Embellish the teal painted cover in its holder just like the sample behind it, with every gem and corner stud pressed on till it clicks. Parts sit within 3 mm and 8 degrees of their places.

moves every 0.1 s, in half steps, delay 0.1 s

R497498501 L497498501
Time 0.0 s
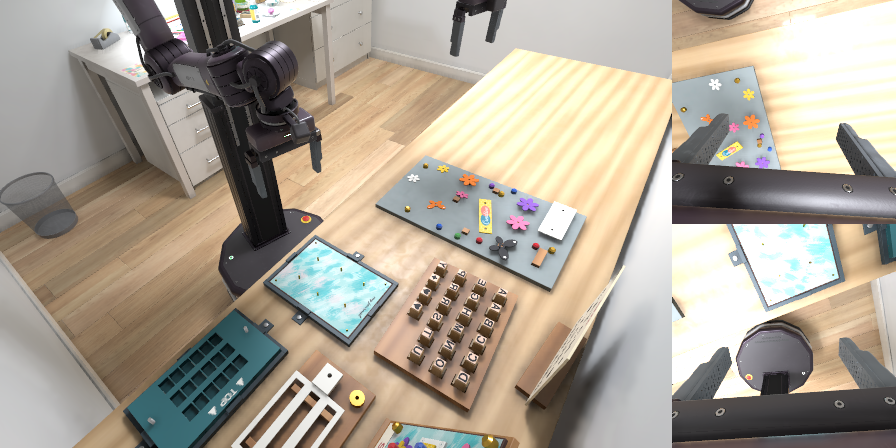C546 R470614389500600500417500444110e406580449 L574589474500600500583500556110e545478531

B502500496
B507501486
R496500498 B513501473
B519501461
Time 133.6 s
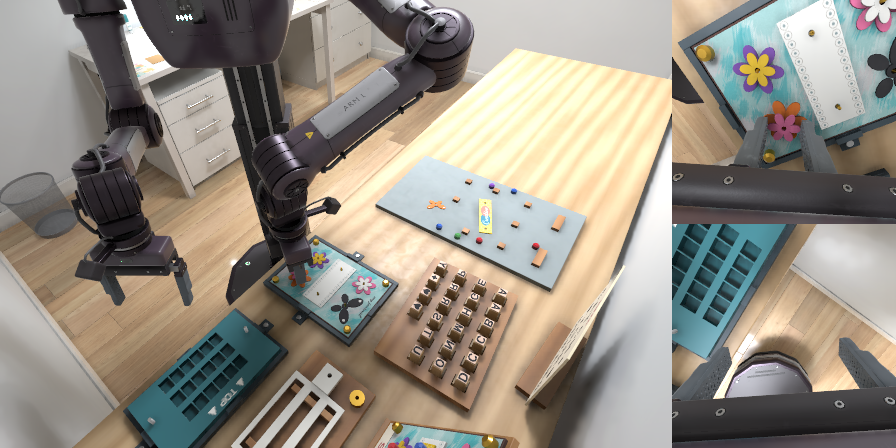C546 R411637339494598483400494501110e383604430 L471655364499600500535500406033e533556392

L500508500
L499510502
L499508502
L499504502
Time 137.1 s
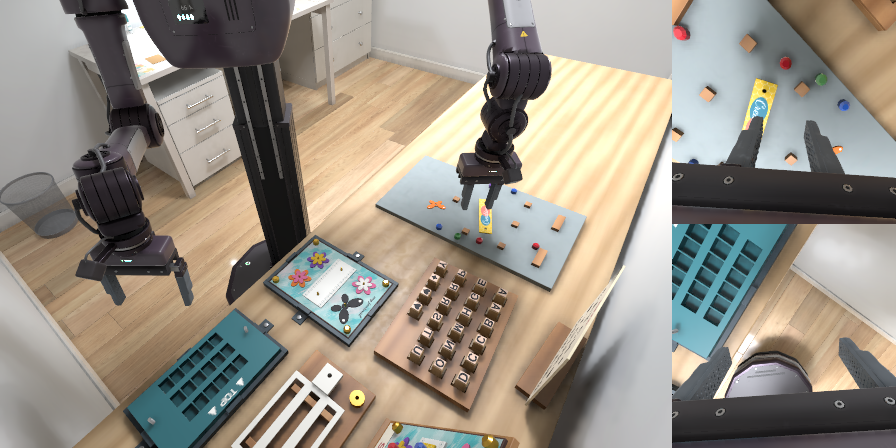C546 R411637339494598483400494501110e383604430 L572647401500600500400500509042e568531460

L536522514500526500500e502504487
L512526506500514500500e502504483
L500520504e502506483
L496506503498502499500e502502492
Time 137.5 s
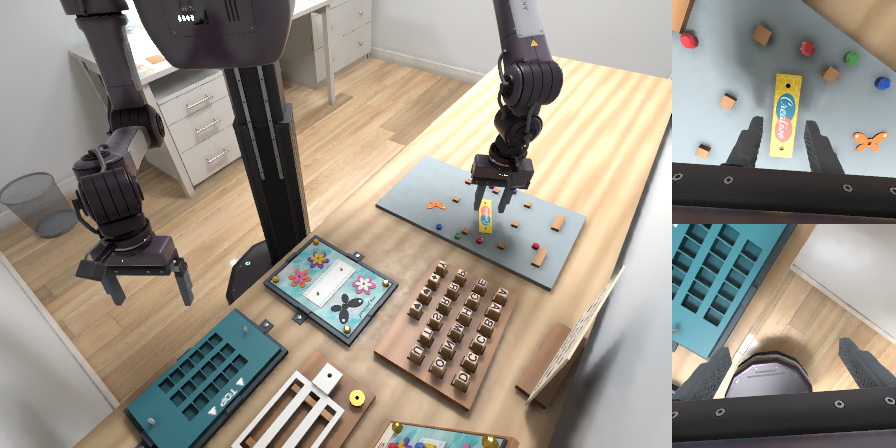C546 R411637338494598483400494501110e383605430 L577652402500600501403499522042e568532457

Le502500496
hold
hold
L498500499508500497500
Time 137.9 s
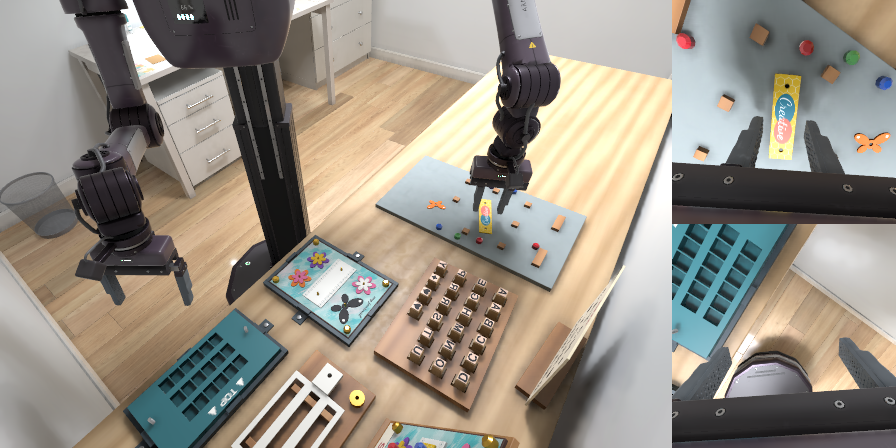C546 R411637339494598483400494501110e383604430 L577652403500600500403500523042e568532457

L498500499515500497500
L496500498518500496500
L497500501516502495500
L496508503510502498500
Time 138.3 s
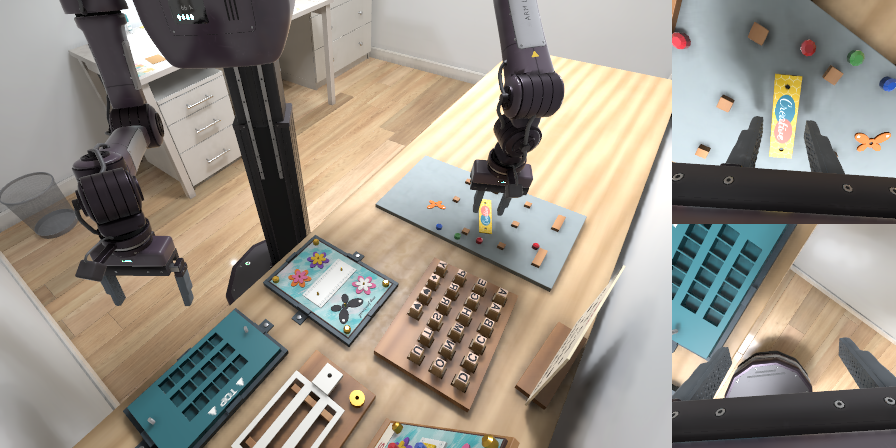C546 R411637338494598483400494501110e383604430 L577653402503599512403500523042e569534450

L497516505
L499516506
L500514504
L498510504
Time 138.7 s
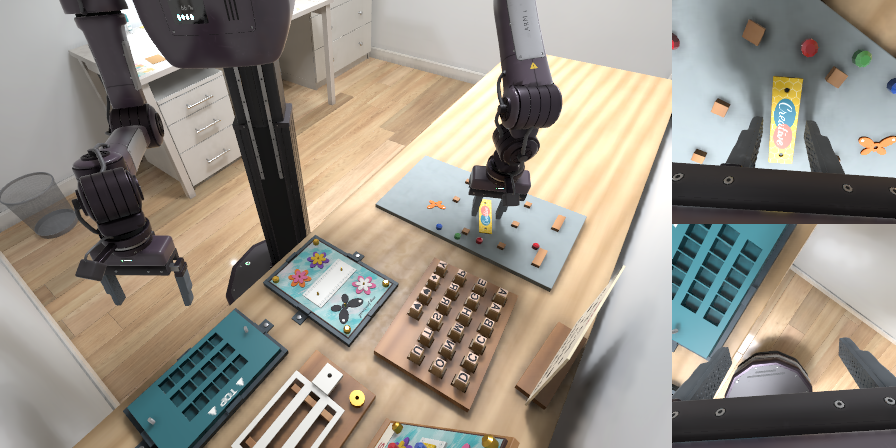C546 R411637339494598483400494501110e383604430 L577656403503599513403499524042e568536447

L499506502
hold
hold
L498498504500500500482
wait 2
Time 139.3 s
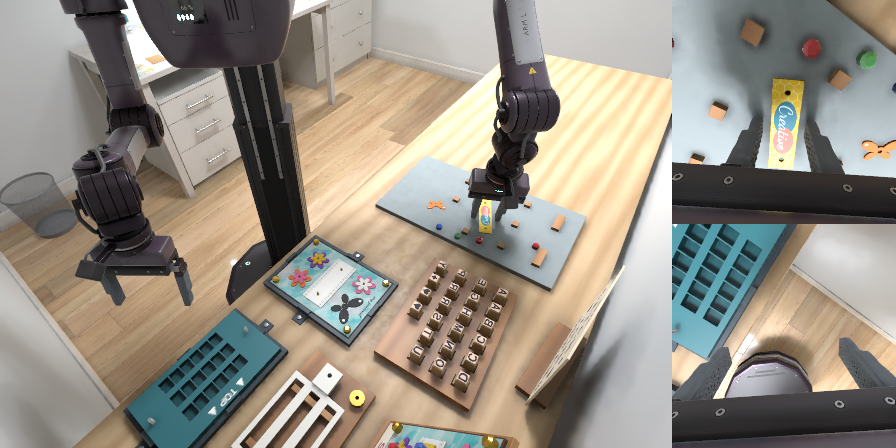C546 R411637339494598483400494501110e383604430 L577658403503599514403499524042e568536446

L497496501
hold
hold
hold
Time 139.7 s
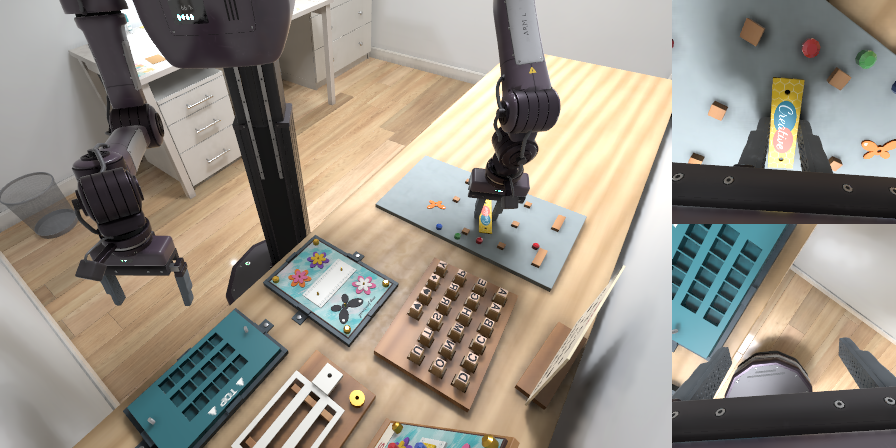C546 R411637339494598483400494501110e383604430 L577657403502599514403499524027e568536446

L499498502498500499495
hold
hold
L498488504
L498478504
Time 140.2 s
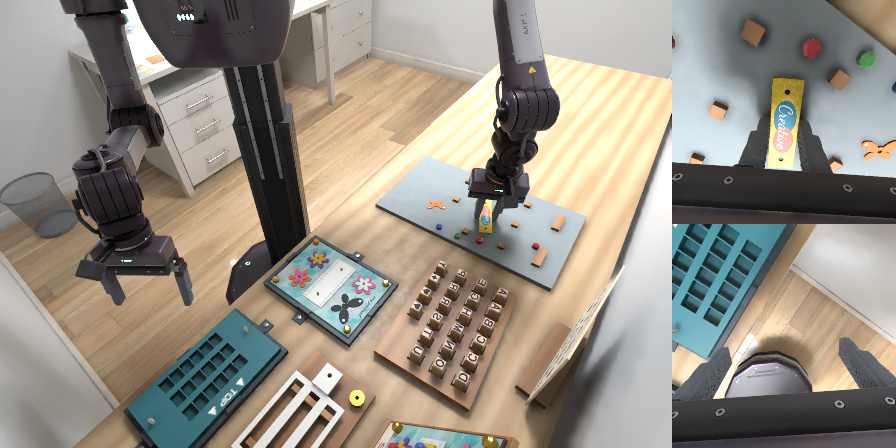C546 R411637339494598483400494501110e383604430 L577657403503599513403500524027e569535447

L497470501485500503500
L497468501474500507500
L498476504480500503500
hold
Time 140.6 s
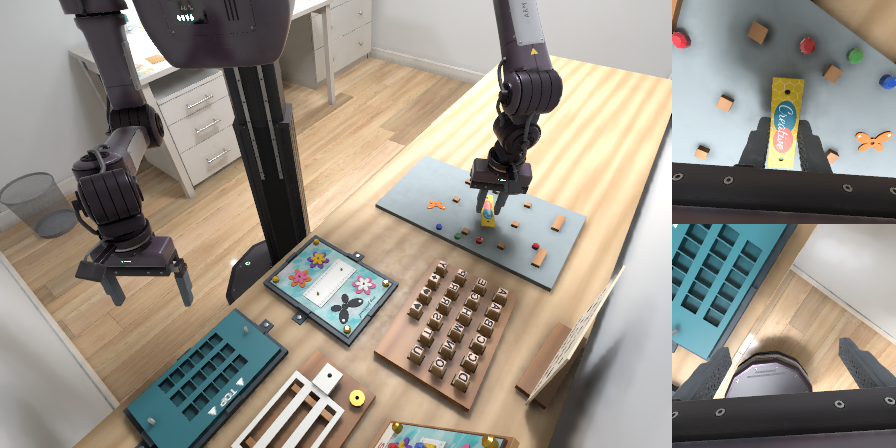C546 R411637339494598483400494501110e383604430 L577651403500600501403500523027e568531458

hold
hold
hold
hold
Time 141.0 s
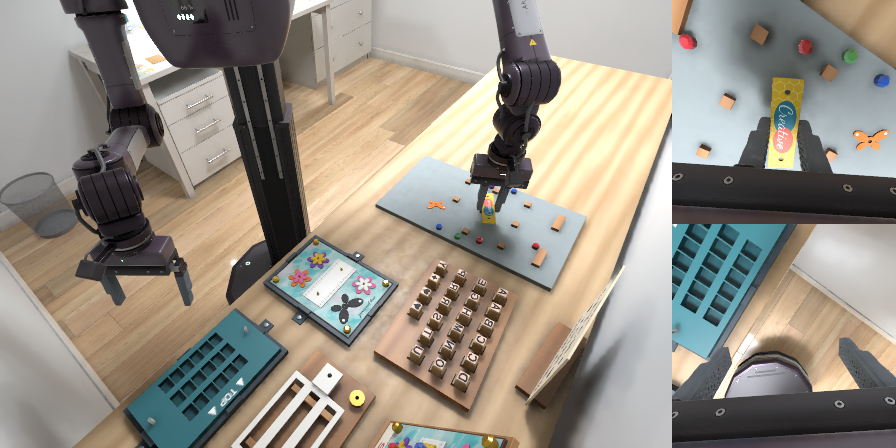C546 R411637338494598483400494501110e383604430 L577651402500600500403500524027e568531458

hold
L500498504
L498498504
hold
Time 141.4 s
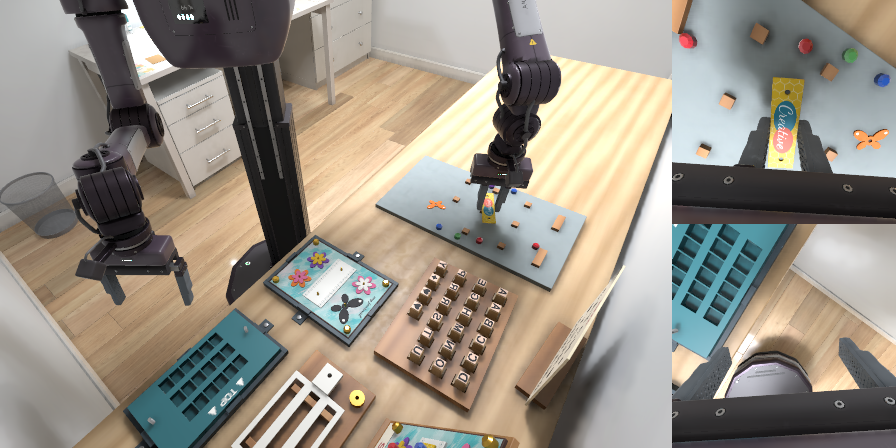C546 R411637339494598483400494501110e383604430 L577651403500600500403500524027e568531458

hold
L492480498500492500500e503504508
L481466493500482500500e500502513
L457472483500464500500e501504498
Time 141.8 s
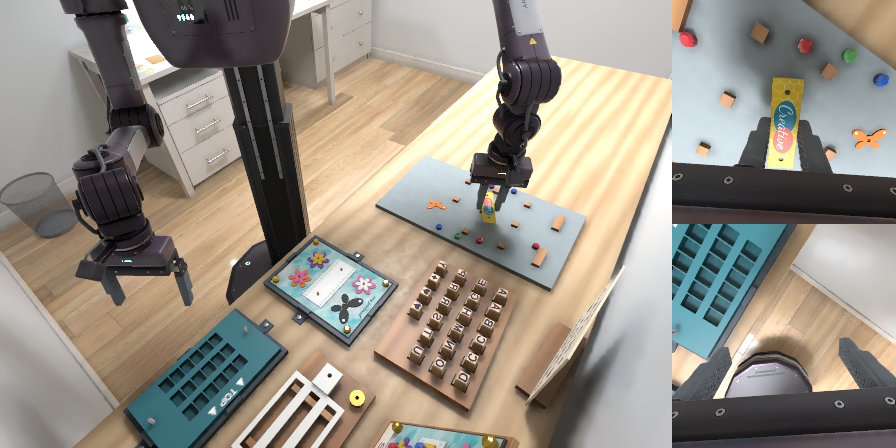C546 R411637338494598483400494501110e383604430 L576648402500600500402500519027e568531460

L433484473500448500500e503508481
L422492467500440500500
L422496465500438500500
L423498466500438500500
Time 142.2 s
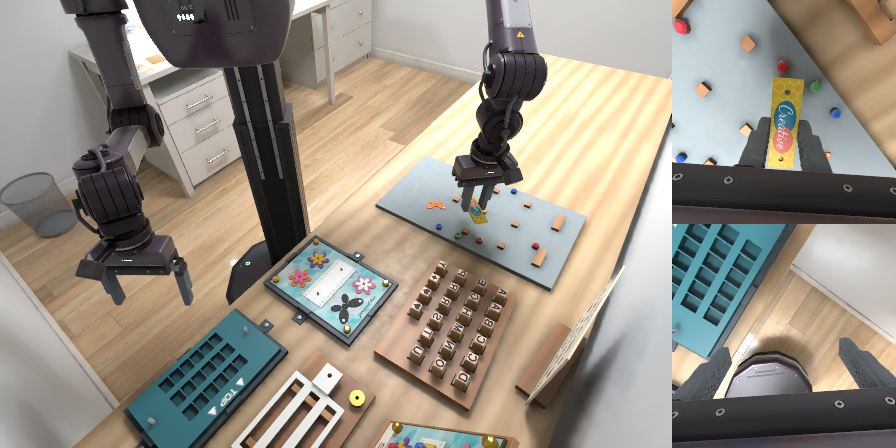C546 R411637339494598483400494501110e383604430 L562645396500600500402500479027e569533455

L422498467499438502500
L421498469499438502500
L422498467500438500500
L422498467500438500500
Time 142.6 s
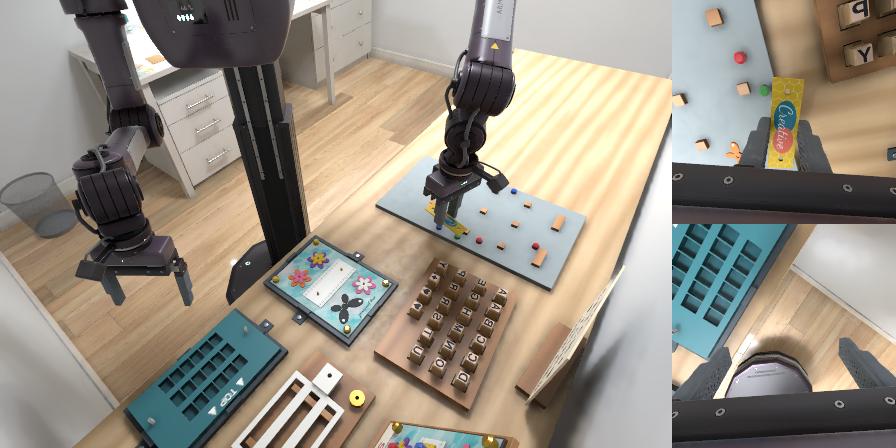C546 R411637339494598483400494501110e383604430 L545645388500600500423500437027e568535444

L422498467500438500500
L423498466500436500500e486510430
L423498466500436500500e481512427
L423498466500438500500e476514427
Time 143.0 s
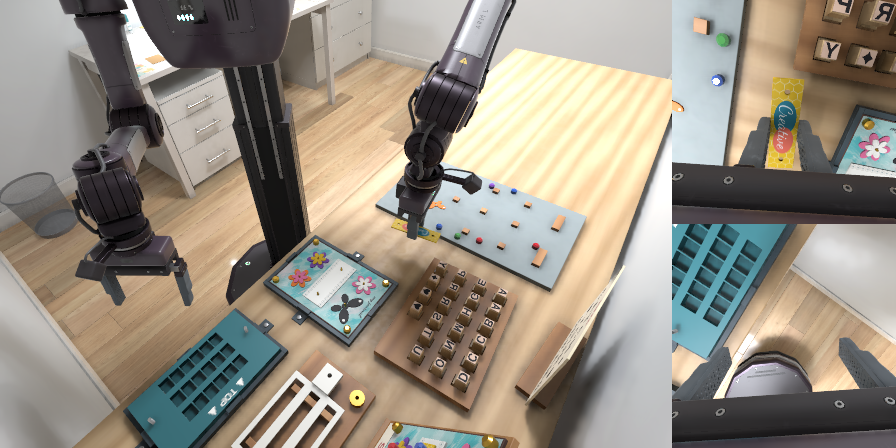C546 R411637338494598483400494501110e383604430 L528645380500600500461500408027e565538430

L423498470500438500500
L422496467500438500500
L422498467500438500500
L422500467500436500500
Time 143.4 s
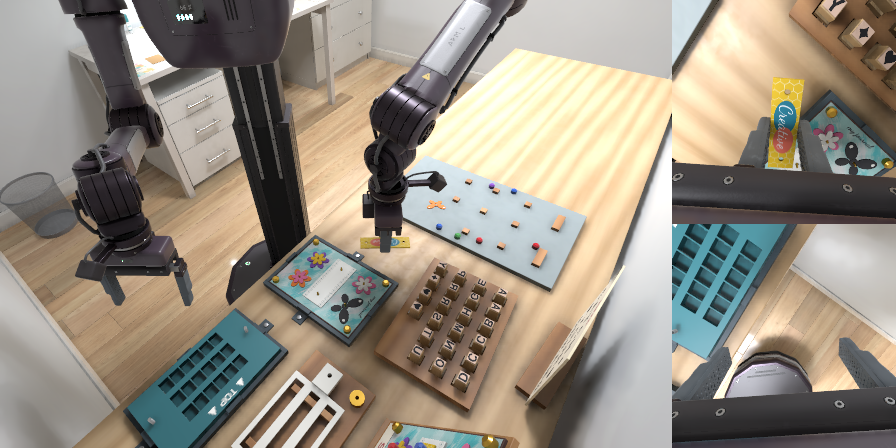C546 R411637339494598483400494501110e383604430 L511645372500600500507500400027e558542415

L424502468500436500500
L425504466499438502500e450520439
L426512469499440502500
L438524475500444500500
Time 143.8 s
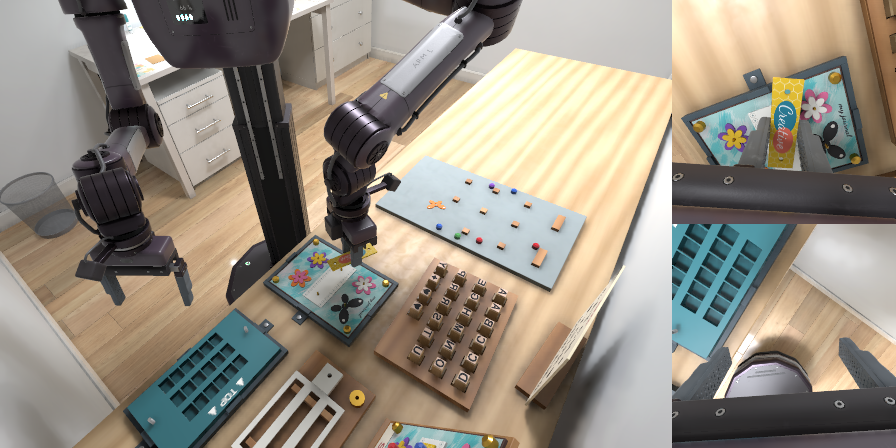C546 R411637339494598483400494501110e383604430 L495647364500600500553500415027e548547402

L457534483500452500500
L478534491500468500500
L494528499498484499500
L499514502497494501500
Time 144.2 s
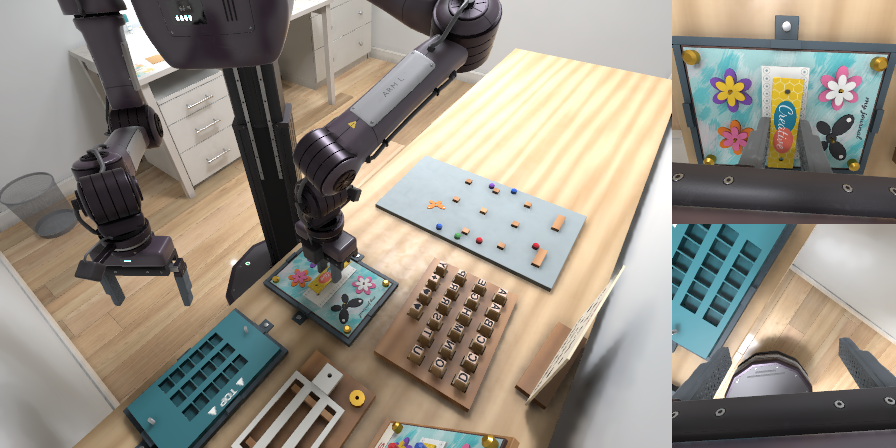C546 R411637338494598483400494501110e383604430 L487654361500600501576500435027e542553398

L501502503499498502500
hold
hold
hold
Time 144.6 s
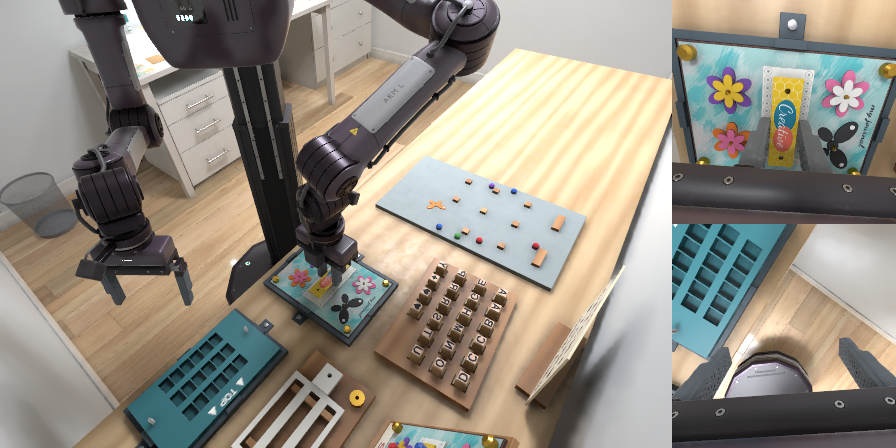C546 R411637339494598483400494501110e383604430 L487655361499600500577501437027e543553398

L497502501
L496504503501498498500
L498506504
L499508502
L499508502
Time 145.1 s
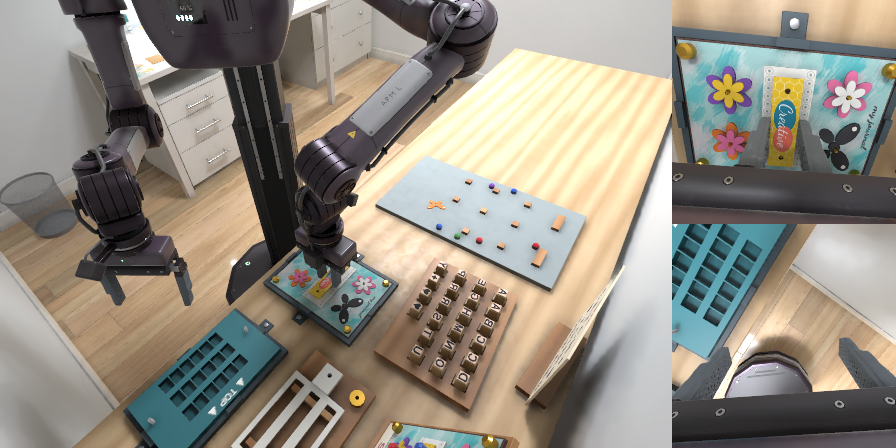C546 R411637339494598483400494501110e383604430 L487657361500600501578500437027e542554398

L499506502
hold
hold
L499498502500500500510
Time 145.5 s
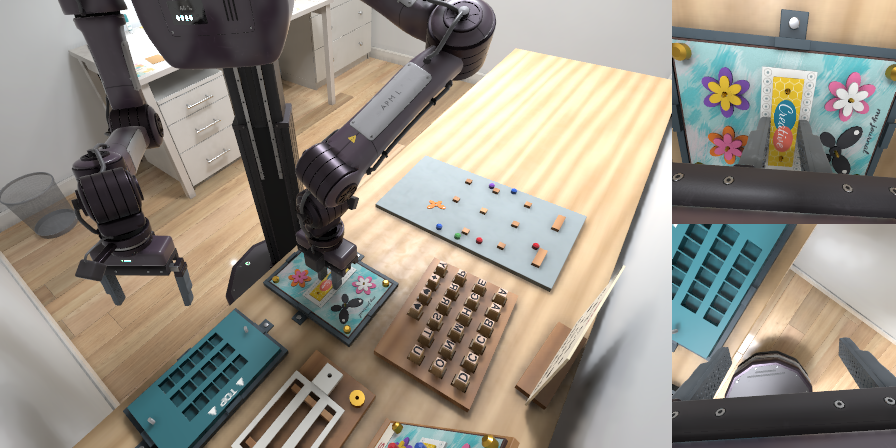C546 R411637339494598483400494501110e383604430 L487658361500600500578500437027e541555398

L499498502500500500509
hold
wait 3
L496496503
L498476504498504499500
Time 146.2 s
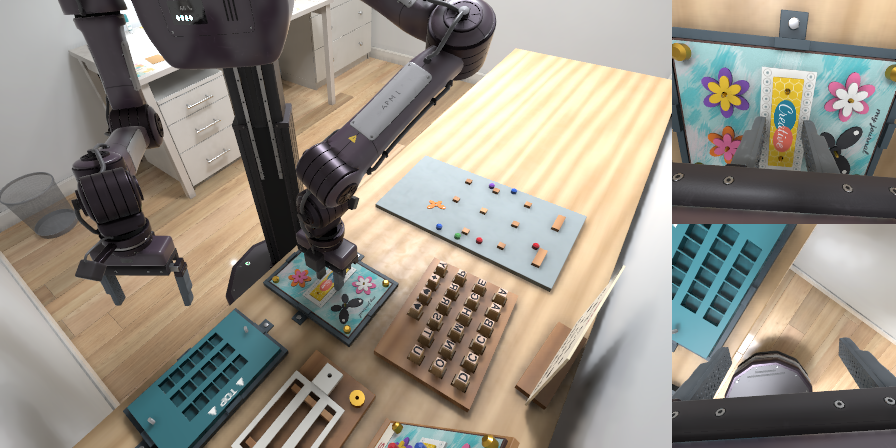C546 R411637339494598483400494501110e383604430 L487658361500600501578500437036e541555398

L505456507498508499500
L529448526500518500500
L555450550500528500505
L576466570500536500500e568462570
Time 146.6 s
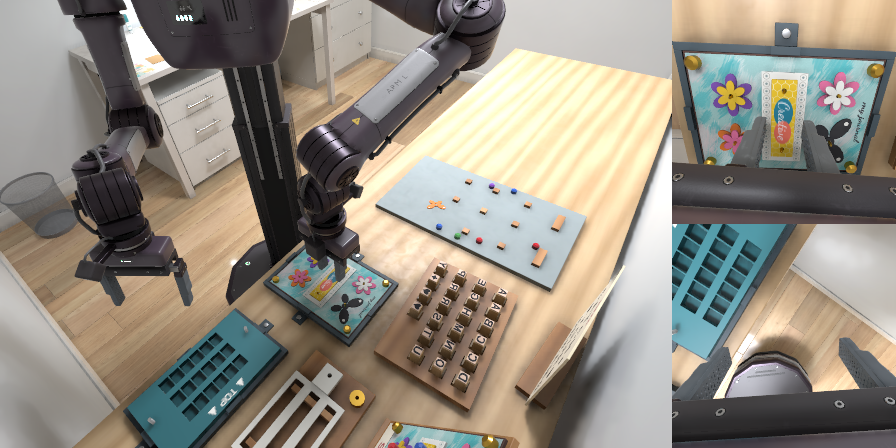C546 R411637338494598483400494501110e383604430 L492649365500600500571500429036e550549404

L592484583500540500500e567462588
L596494585500540500500
L596498585502540501500
L595500586503540499500
